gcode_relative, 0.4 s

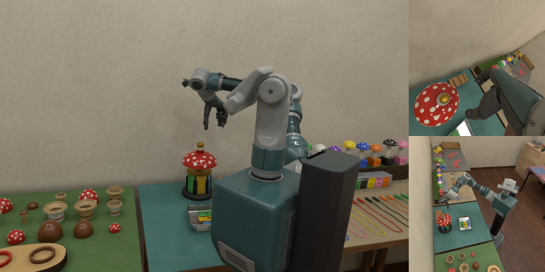R 538 -342 326, -1 0 -100, 0 -100 0, 73, tips 15 3 124, 24 91 126, 6 91 125, -10 40 66, -22 39 59. Base. Camera -314 581 653, 67 -68 -29, -70 -71 5

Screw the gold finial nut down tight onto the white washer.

M2
